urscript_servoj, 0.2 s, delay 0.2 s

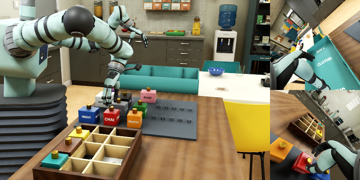R joints 103 67 -106 113 -122 124 -37, 397 -299 99, 0 0 -100, -57 -82 0, 34, tips 13 15 104, 20 62 105, 5 62 106. L joints 61 44 -12 103 95 -136 85, 565 243 240, 0 0 -100, -100 0 0, 81, tips 13 10 103, 18 -89 104, 3 -90 105. Torso joints 242. Base. Camera 357 -1286 438, 12 95 -28, 99 -12 1
servoj([1.7995, 1.1779, -1.8432, 1.9750, -2.1321, 2.1676, -0.6521]) # right
rq_move(147) # right
set_thumb([0.013, 0.015, 0.104]) # right
set_index([0.020, 0.062, 0.105]) # right
set_middle([0.005, 0.062, 0.106]) # right
servoj([1.0713, 0.7754, -0.2139, 1.7924, 1.6516, -2.3721, 1.4806]) # left
rq_move(0) # left
set_thumb([0.013, 0.010, 0.103]) # left
set_index([0.018, -0.089, 0.104]) # left
set_middle([0.003, -0.090, 0.105]) # left
set_torso([0.242])
set_base([0.000, 0.000, 0.0000])

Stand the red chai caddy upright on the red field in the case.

servoj([1.7423, 1.1545, -1.8379, 1.9658, -2.1450, 2.1243, -0.6076]) # right
rq_move(195) # right
set_thumb([0.013, 0.022, 0.105]) # right
set_index([0.020, 0.054, 0.105]) # right
set_middle([0.005, 0.052, 0.105]) # right
set_base([0.000, 0.000, 0.0002])
